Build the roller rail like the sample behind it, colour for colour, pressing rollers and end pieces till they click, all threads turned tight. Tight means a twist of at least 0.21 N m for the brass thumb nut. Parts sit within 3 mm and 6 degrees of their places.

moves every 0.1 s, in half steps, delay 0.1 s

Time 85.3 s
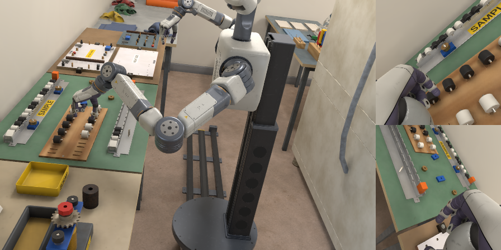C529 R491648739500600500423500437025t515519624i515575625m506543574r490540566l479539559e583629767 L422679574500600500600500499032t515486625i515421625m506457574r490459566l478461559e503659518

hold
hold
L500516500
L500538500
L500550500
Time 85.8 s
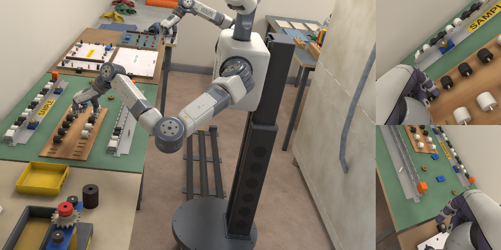C529 R491648739500600500423500437025t515519624i515575625m506543574r490540566l479539559e583629767 L422682574500600500600500499032t515486625i515421625m506457574r490459566l478461559e504660519

L500544500
L500538500
L500530500
L500518500
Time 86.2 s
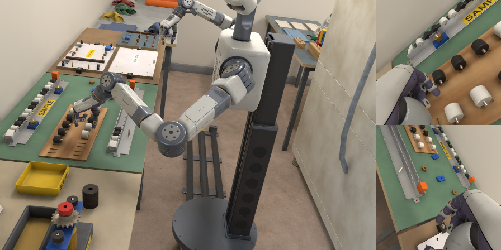C529 R491648739500600500423500437025t515519624i515575625m506543574r490540566l479539559e583629767 L422690574500600500600500499032t515486625i515421625m506457574r490459566l478461559e506663519

L500506500
hold
hold
L500514500500498500500t500497500i500504500
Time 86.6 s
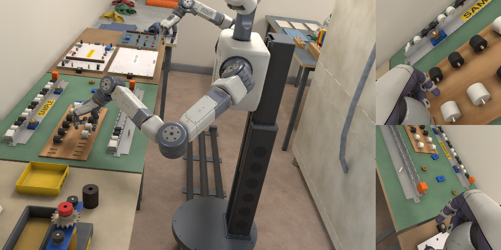C529 R491648739500600500423500437025t515519624i515575625m506543574r490540566l479539559e583629767 L422692574500600500600500499032t515486625i515421625m506457574r490459566l478461559e506664519

L498524500t500496500i500505500
L500524500t500495500i500505500
L500510500t500496500i500505500
L500504500t500496500i500505500
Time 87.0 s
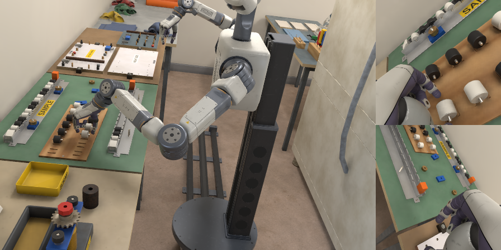C529 R491648739500600500423500437025t515519624i515575625m506543574r490540566l479539559e583629767 L422696574500600500600500500025t515482625i515426625m506457574r490459566l478461559e507665519

Lt500496500i500505500
L500500500t500495500i500505500
Lt500495500i500505500
Lt500495500i500505500
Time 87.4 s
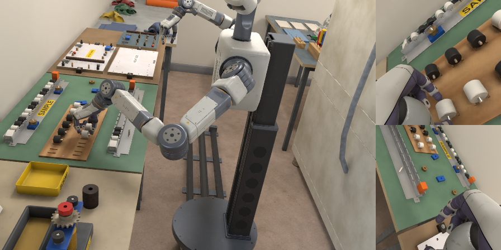C529 R491648739500600500423500437025t515519624i515575625m506543574r490540566l479539559e583629767 L422696574500600500600500500017t515477625i515432626m506457574r490459566l478461559e507665519

Lt500495500i500505500
Lt500495500i500505500
Lt500495500i500506500
Lt500499499i500502499
